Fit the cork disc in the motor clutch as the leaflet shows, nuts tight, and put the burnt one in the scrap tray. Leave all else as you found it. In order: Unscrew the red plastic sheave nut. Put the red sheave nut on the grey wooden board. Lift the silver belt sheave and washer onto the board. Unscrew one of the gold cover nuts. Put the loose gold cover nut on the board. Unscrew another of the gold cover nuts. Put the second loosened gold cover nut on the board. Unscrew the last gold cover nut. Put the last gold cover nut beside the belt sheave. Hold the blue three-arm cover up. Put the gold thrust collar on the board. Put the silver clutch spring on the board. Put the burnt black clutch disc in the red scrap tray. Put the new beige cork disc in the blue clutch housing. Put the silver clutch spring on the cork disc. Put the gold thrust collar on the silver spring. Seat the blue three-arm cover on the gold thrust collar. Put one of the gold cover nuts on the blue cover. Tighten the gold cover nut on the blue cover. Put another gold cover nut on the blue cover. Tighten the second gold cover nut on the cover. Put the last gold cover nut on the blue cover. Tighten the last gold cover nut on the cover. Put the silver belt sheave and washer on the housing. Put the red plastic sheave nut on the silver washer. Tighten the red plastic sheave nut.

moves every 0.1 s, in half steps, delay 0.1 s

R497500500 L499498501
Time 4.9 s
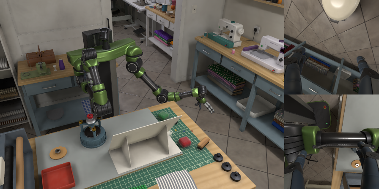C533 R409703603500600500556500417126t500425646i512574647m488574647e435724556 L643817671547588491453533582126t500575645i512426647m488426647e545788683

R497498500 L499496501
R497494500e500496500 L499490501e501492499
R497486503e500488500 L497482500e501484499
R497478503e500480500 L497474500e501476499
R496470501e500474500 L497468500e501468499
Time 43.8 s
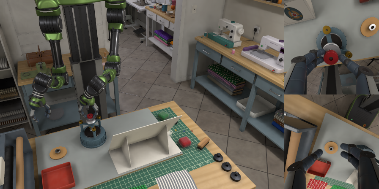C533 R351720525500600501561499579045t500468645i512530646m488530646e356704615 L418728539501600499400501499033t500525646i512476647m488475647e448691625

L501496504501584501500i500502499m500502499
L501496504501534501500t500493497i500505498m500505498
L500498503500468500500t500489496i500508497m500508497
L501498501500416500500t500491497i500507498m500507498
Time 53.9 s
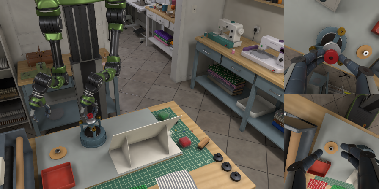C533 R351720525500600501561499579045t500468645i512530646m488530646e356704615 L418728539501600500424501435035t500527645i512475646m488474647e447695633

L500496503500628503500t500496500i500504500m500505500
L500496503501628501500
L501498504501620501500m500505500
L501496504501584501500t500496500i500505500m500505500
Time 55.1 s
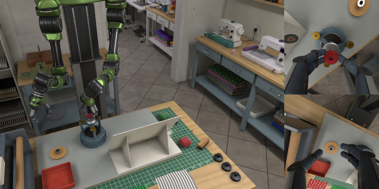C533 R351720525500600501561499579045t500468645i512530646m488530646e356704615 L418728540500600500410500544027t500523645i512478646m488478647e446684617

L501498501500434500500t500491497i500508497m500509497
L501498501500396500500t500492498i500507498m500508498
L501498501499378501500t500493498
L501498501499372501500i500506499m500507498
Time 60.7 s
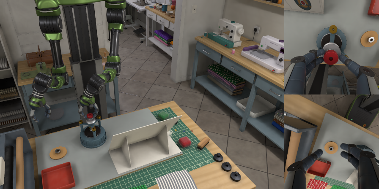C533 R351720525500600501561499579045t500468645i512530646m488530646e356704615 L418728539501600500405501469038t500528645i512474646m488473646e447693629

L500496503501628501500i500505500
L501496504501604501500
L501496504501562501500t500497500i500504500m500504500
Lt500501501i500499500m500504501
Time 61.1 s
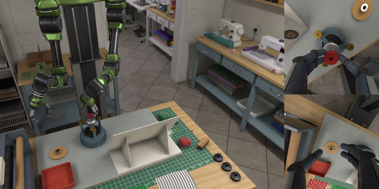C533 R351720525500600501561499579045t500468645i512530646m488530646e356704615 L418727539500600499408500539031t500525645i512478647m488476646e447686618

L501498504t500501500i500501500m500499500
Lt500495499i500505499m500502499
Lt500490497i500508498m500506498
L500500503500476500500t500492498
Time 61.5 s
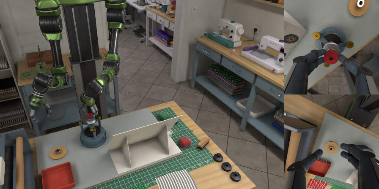C533 R351720525500600501561499579045t500468645i512530646m488530646e356704615 L418727540500600500410500544029t500524645i512478647m488477646e447684617

L501500501500434500500t500492498i500508498m500507499
L501498501500396500500
L501498501500376500500t500492497i500509497m500507498
L501498501499372501500t500490497i500509497m500508498
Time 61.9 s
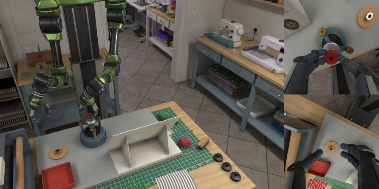C533 R351720525500600501561499579045t500468645i512530646m488530646e356704615 L418727539500600500400500503028t500523645i512479647m488478646e447688621

L501500501497372500500t500489496i500510497m500508497
L500498500497372500500t500488496i500510497m500509497
L501498501497372500500
L500498500499396501500t500494499i500505499m500504499
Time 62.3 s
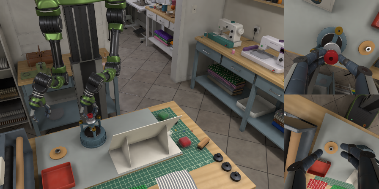C533 R351720525500600501561499579045t500468645i512530646m488530646e356704615 L418727539501600501428501430027t500523644i512479646m488478646e447694632

L500498500499440501500t500501500i500501500m500501500
L499498501499502501500t500502500i500499500m500499500
L500500503499562499500t500503500i500498500m500498500
L500500503500604500500t500504500i500497500m500497500
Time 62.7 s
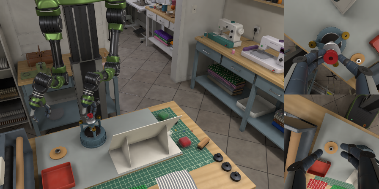C533 R351720525500600501561499579045t500468645i512530646m488530646e356704615 L418727539500600500450500413031t500524645i512477647m488477646e446696635

L500498503500622500500t500504500m500497500
L500496503500628503500t500502500i500496500m500497500
L498498504500630503500
L500498506500630503500t500496501i500506500m500505500
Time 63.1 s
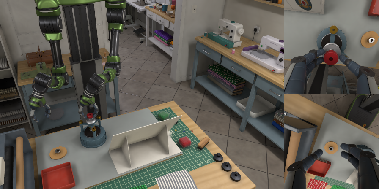C533 R351720525500600501561499579045t500468645i512530646m488530646e356704615 L418727539501600500405501469038t500528645i512474647m488473647e447693629

L500496506501630501500i500506500m500505500
L500496506501604501500t500496501i500506500m500505500
L498496504503562503500t500498500i500503500m500504500
L500498503501500501500t500495498i500504498m500503499
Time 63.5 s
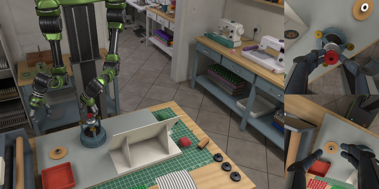C533 R351720525500600501561499579045t500468645i512530646m488530646e356704615 L418727539500600499408501539031t500525646i512478647m488477647e447686619

L501498501500440500500t500491497i500508497m500507498
L501498501500396500500t500489496i500509497m500508497
L501496501500378500500t500492497i500506498m500506498
L501496501499372501500m500506498
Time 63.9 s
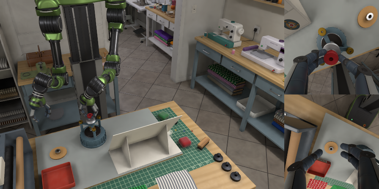C533 R351720525500600501561499579045t500468645i512530646m488530646e356704615 L418727539501600500400501503028t500523645i512479646m488478646e447688621

L501496501499372501500t500491497i500507498m500507498
L500496503499370501500t500490497i500508498m500508498
L500496503497370500500t500489496i500510497m500509497
L500496503497396500500t500494499i500505499m500505499
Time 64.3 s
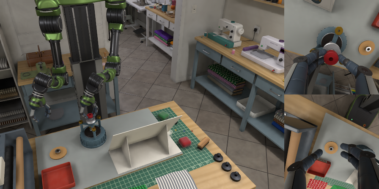C533 R351720525500600501561499579045t500468645i512530646m488530646e356704615 L418727539500600501429501430028t500523645i512479646m488478646e447694632

Lt500501500i500499500m500499500
L500498503497504500500t500502500i500498500m500498500
L500500503499562499500t500503500i500498500m500497500
L500500503500604500500t500504500i500497500m500496500
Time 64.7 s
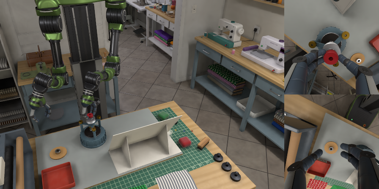C533 R351720525500600501561499579045t500468645i512530646m488530646e356704615 L418727539500600500450500414031t500525645i512477647m488476646e446696636

L500498503500624500500
L500496503499630501500t500497501i500504500m500505500
L501498504499630501500t500497501m500505500
L501496504500606503500t500496501i500505500m500505500
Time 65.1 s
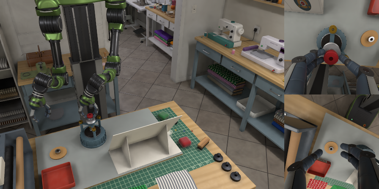C533 R351720525500600501561499579045t500468645i512530646m488530646e356704615 L418727539501600499404501471033t500526645i512477647m488476647e447693629

L500496503501562501500t500499500i500501500m500501500
L500498503501502501500t500495498i500504498m500504499
L500498503501442501500t500490496i500508497m500508497
L500498503500400500500t500488496i500511497m500511497
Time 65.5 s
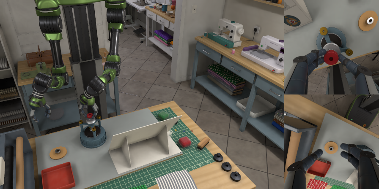C533 R351720525500600501561499579045t500468645i512530646m488530646e356704615 L418727539500600500400500500029t500524645i512479647m488477647e448689623

L501498501500380500500i500510497m500510497
L501498501500374500500i500511497m500510497
L501498501499374501500
L501494501497398500500
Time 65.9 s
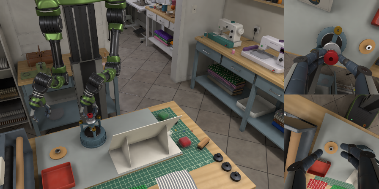C533 R351720525500600501561499579045t500468645i512530646m488530646e356704615 L418727539500600501425501433027t500523645i512479646m488478646e447694631

L500488503497440500500
L499486501
hold
hold
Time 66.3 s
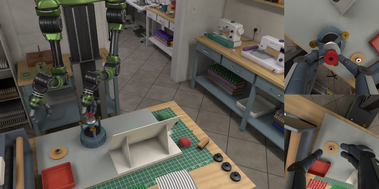C533 R351720525500600501561499579045t500468645i512530646m488530646e356704615 L418726539500600500454500411027t500523645i512479646m488478646e446696635

hold
L503480503
L507466507
L526466519
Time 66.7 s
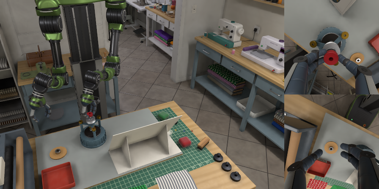C533 R351720525500600501561499579045t500468645i512530646m488530646e356704615 L418724539500600500454500411027t500523645i512479646m488478646e445696635

L548484535500498500500
L573512550
L588538560
L592560565
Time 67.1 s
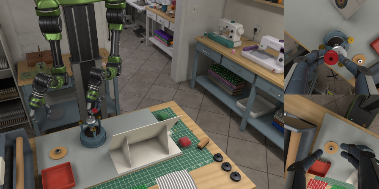C533 R351720525500600501561499579045t500468645i512530646m488530646e356704615 L427723545500600500455500411027t500523645i512479646m488478646e448698639

L588576563
L581588558
L574598551500498500500
L566606545
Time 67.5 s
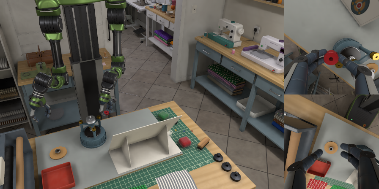C533 R351720525500600501561499579045t500468645i512530646m488530646e356704615 L443737556500600500455500411027t500523645i512480646m488478646e454703654

L555612539
L543618531
L530618524
L518600516
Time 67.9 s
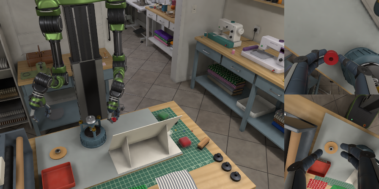C533 R351720525500600501561499579045t500468645i512530646m488530646e356704615 L452758562499600500455500411027t500523645i512480646m488478646e456704664

L508574509
L504540504
L501516501
hold
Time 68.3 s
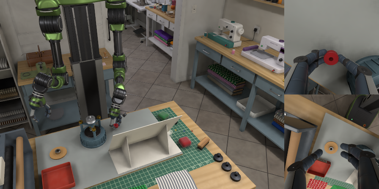C533 R351720525500600501561499579045t500468645i512530646m488530646e356704615 L454770563500600500455500411027t500523645i512479646m488478646e456705665

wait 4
L499500501
hold
hold
hold
L501508501
L501516501
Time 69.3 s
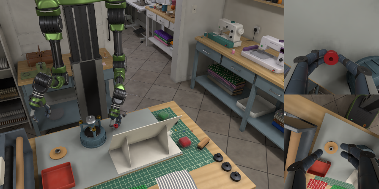C533 R351720525500600501561499579045t500468645i512530646m488530646e356704615 L454770563500600500455500411027t500523645i512479646m488478646e456705665

L501520501
L501518501500498500500t500492498i500508498m500508498
L500512503500496500500t500497499i500503499m500503499
Lt500501500i500499500m500499500
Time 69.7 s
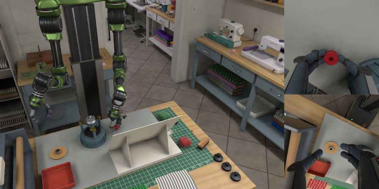C533 R351720525500600501561499579045t500468645i512530646m488530646e356704615 L454774563500600500456500410027t500523645i512479647m488478646e456705664

L500500503500496500500t500502500i500498500m500498500
Lt500503500i500496500m500496500
Lt500504500i500495500m500496500
Lt500508500i500488500m500493500
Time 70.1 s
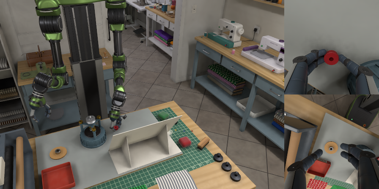C533 R351720525500600501561499579045t500468645i512530646m488530646e356704615 L454774563500600500458500409032t500526645i512478646m488476646e456705664

Lt500506500i500488500m500494500
L500496503t500503500i500490500m500496500
L500480503t500509500i500484499m500490500
L500458503t500511500i500489500m500489500
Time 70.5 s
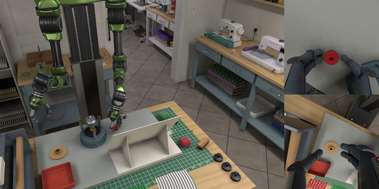C533 R351720525500600501561499579045t500468645i512530646m488530646e356704615 L454774563500600500458500409047t500532645i512467646m488469646e456705665

L499430499499502499500i500494500
L496408498500504500500i500500501m500495500
L489390494501508499500
L479382489501508499500i500501500
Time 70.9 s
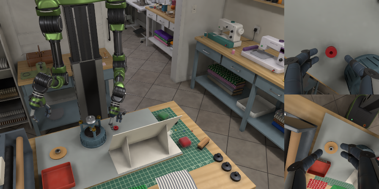C533 R351720525500600501561499579045t500468645i512530646m488530646e356704615 L454764563500600500457500410068t500543645i512457646m488459646e456705665

L470380482501508499500
L460382474503508500500
L448388467503508500500
L438396459503508500500
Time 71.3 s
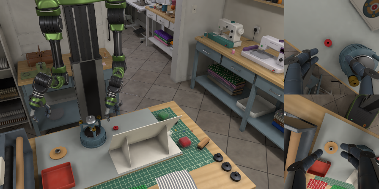C533 R351720525500600501561499579045t500468645i512530646m488530646e356704615 L449742560501600500452501412068t500543645i512458646m488458646e455704660

L426408452503508500500
L419420447501508499500
L410434444501508499500
L408446441501508499500
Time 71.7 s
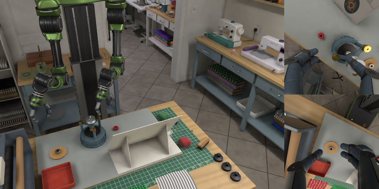C533 R351720525500600501561499579045t500468645i512530646m488530646e356704615 L436726551501600502448502415068t500543645i512458646m488458646e452700646

L416464447
L431480458500506500500
L457498474
L478510488
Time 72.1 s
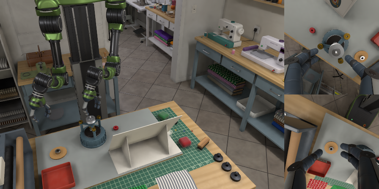C533 R351720525500600501561499579045t500468645i512530646m488530646e356704615 L421718541503600503445504417068t500543645i512458646m488458646e446694632

L492512497
L499508501
hold
hold
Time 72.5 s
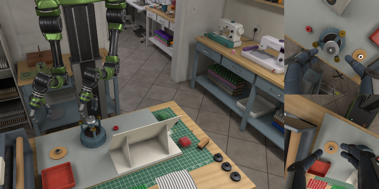C533 R351720525500600501561499579045t500468645i512530646m488530646e356704615 L418720539502600503444504417068t500543645i512458646m488458646e445693631

hold
L501518504
L503536506
L501556507
